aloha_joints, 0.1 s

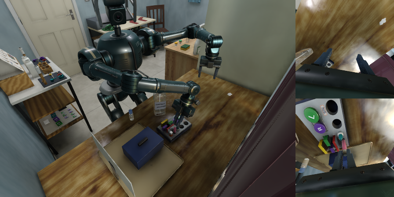R joints 93 -4 -113 60 -86 96 -22, 510 -41 109, -4 -43 -90, 99 -11 1, 13. L joints 102 56 -94 97 -83 95 159, 476 297 233, 0 0 -100, 88 47 0, 78. Torso joints 348. Base. Camera 799 -509 744, -56 52 -65, 71 71 -5
[1.783, 0.982, -1.640, 1.686, -1.443, 1.660, 2.771, 0.71, 1.628, -0.063, -1.965, 1.040, -1.493, 1.672, -0.390, 0.12, 0.348, 0.000, 0.000, 0.000]

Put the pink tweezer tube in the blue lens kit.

[1.783, 0.982, -1.640, 1.686, -1.443, 1.660, 2.771, 0.71, 1.628, -0.052, -1.964, 1.060, -1.496, 1.661, -0.379, 0.11, 0.348, 0.000, 0.000, 0.000]
